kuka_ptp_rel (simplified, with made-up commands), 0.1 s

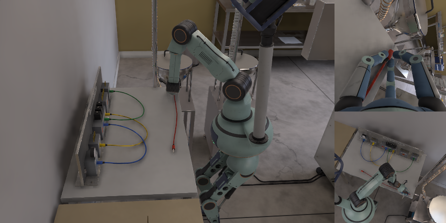R joints 35 41 127 64 -51 56, 255 -426 874, -9 -83 -55, -89 -18 42, 13, tips 0 -14 151, 13 8 147, -12 9 152. Torso joints 282. Base. Camera 437 1266 1856, -7 -82 -57, -100 7 2

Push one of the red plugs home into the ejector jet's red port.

PTP_REL {A1 0.09, A2 -1.16, A3 0.31, A4 0.55, A5 0.39, A6 -1.00}
GRIP(0.2)
